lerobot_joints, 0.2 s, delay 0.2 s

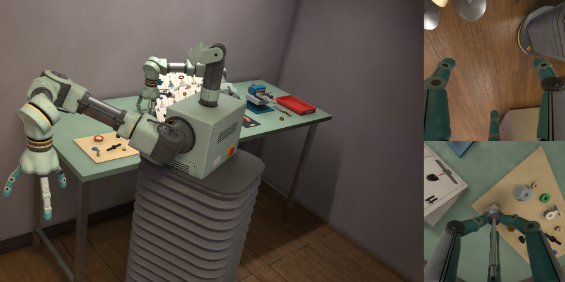R joints 97 59 -102 97 -118 101 96, 496 -370 93, 0 0 -100, 0 100 0, 27, tips 0 -21 147, 19 11 147, -18 11 147. L joints 108 19 70 111 28 119 95, 187 579 257, 0 0 -100, 0 -100 0, 142, tips 0 82 147, 71 -41 147, -71 -41 147. Torso joints 380. Base. Camera -564 1287 987, 35 -82 -45, -87 -46 18
{"right_j1.pos": 97.2, "right_j2.pos": 58.7, "right_j3.pos": -101.8, "right_j4.pos": 96.8, "right_j5.pos": -118.3, "right_j6.pos": 101.1, "right_j7.pos": 96.4, "right_grip.pos": 19, "right_thumb_x.pos": 0.0, "right_thumb_y.pos": -21.4, "right_thumb_z.pos": 147.3, "right_index_x.pos": 18.7, "right_index_y.pos": 10.8, "right_index_z.pos": 147.4, "right_middle_x.pos": -18.3, "right_middle_y.pos": 10.8, "right_middle_z.pos": 147.3, "left_j1.pos": 108.0, "left_j2.pos": 19.4, "left_j3.pos": 69.6, "left_j4.pos": 111.0, "left_j5.pos": 28.5, "left_j6.pos": 119.3, "left_j7.pos": 94.8, "left_grip.pos": 100, "left_thumb_x.pos": 0.0, "left_thumb_y.pos": 82.0, "left_thumb_z.pos": 146.6, "left_index_x.pos": 71.1, "left_index_y.pos": -41.1, "left_index_z.pos": 146.5, "left_middle_x.pos": -71.1, "left_middle_y.pos": -41.0, "left_middle_z.pos": 146.5, "t1.pos": 380.0, "forward.pos": 0.0, "left.pos": 0.0, "turn_left.pos": 0.0}

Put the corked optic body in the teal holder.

{"right_j1.pos": 97.4, "right_j2.pos": 58.8, "right_j3.pos": -101.8, "right_j4.pos": 97.0, "right_j5.pos": -118.4, "right_j6.pos": 101.2, "right_j7.pos": 96.5, "right_grip.pos": 17, "right_thumb_x.pos": 0.0, "right_thumb_y.pos": -20.4, "right_thumb_z.pos": 146.8, "right_index_x.pos": 17.6, "right_index_y.pos": 10.0, "right_index_z.pos": 147.1, "right_middle_x.pos": -17.8, "right_middle_y.pos": 10.3, "right_middle_z.pos": 146.9, "left_j1.pos": 108.1, "left_j2.pos": 19.4, "left_j3.pos": 69.6, "left_j4.pos": 111.1, "left_j5.pos": 28.5, "left_j6.pos": 119.3, "left_j7.pos": 94.8, "left_grip.pos": 100, "left_thumb_x.pos": 0.0, "left_thumb_y.pos": 82.0, "left_thumb_z.pos": 146.6, "left_index_x.pos": 71.1, "left_index_y.pos": -41.1, "left_index_z.pos": 146.5, "left_middle_x.pos": -71.1, "left_middle_y.pos": -41.1, "left_middle_z.pos": 146.5, "t1.pos": 380.0, "forward.pos": 0.0, "left.pos": 0.2, "turn_left.pos": 0.0}
